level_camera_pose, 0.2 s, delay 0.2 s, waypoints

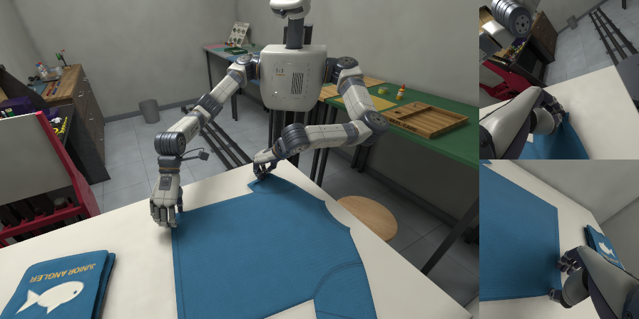R -216 537 466, 0 100 -1, -11 -1 -99, 42, tips 15 19 124, 21 75 125, 4 75 125, -13 76 121, -27 79 110. L 77 547 664, 0 100 0, 79 0 -62, 0, tips 15 -54 118, 22 -54 124, 4 -53 124, -12 -50 122, -28 -52 109. Base. Camera 1362, -3 58 81, 100 5 0
R446634366500600499489499401042t500500500i500500500m500500500r500500500l500500500 L519637416500600500579500438000t500500500i500500500m500500500r500500500l500500500 B500500500

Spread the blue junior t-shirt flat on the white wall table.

R447634367500600497493497400044t500498500i500501500m500501500r500501500 Lt505476483i498519490m501510495r500499500
